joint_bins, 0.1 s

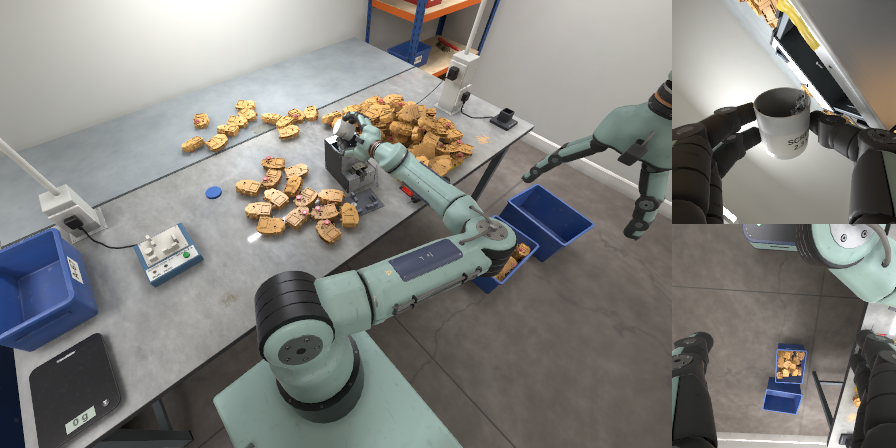R joints -39 43 -7 59 -47 109 -90, 592 51 433, 0 0 -100, 0 100 0, 152, tips 0 -92 177, 15 90 178, -15 90 178. L joints -19 100 -99 99 -135 -7 -164, 585 717 209, 11 97 -22, -63 -10 -77, 50, tips 0 36 176, 15 -36 178, -15 -36 178. Torso joints 500. Camera 16 58 828, 37 47 -80, 78 -62 0

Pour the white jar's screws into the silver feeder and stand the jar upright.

128 128 128 128 128 128 128 255 128 128 128 128 128 128 128 128 128 130 135 124 125 125 123 128 58 128 128 128 128 128 128 128 128 128 128
